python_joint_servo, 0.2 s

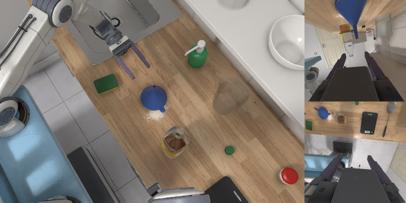R joints 28 -8 89 0 99 -28, 521 -315 530, 0 0 -100, 0 -100 0, 80. L joints 22 67 88 70 89 18, 737 126 177, 7 -98 -16, 99 6 10, 60. Torso joints 874. Camera 504 -276 1094, 21 28 -94, 82 -57 1
right.servo_j([0.495, -0.134, 1.554, 0.001, 1.721, -0.494])
right.gripper.move(0.080)
left.servo_j([0.390, 1.161, 1.530, 1.219, 1.561, 0.321])
left.gripper.move(0.060)
torso.move(0.874)

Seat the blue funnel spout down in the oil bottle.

left.servo_j([0.392, 1.247, 1.534, 1.324, 1.553, 0.345])
